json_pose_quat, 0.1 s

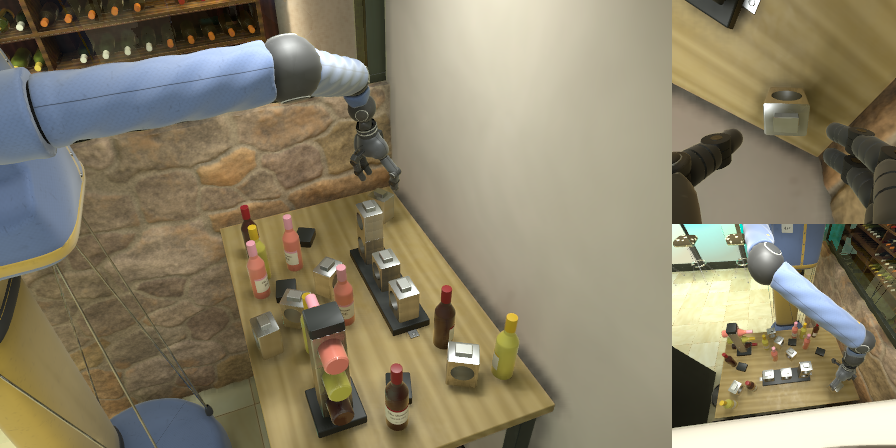R 940 167 151, 20 10 -97, -47 88 -1, 91, tips 0 -57 176, 15 56 178, -15 56 178. Base. Camera 465 -1069 1010, 20 77 -61, 95 -31 -8
{"arm": {"position": [0.940, 0.167, 0.151], "rotation": [0.112, -0.241, 0.964, 0.025], "gripper": 0.091, "thumb": [0.000, -0.057, 0.176], "index": [0.015, 0.056, 0.178], "middle": [-0.015, 0.056, 0.178]}, "base": [0.000, 0.000, 0.000]}

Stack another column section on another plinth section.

{"arm": {"position": [0.943, 0.171, 0.133], "rotation": [0.117, -0.253, 0.960, 0.030], "middle": [-0.015, 0.057, 0.178]}}
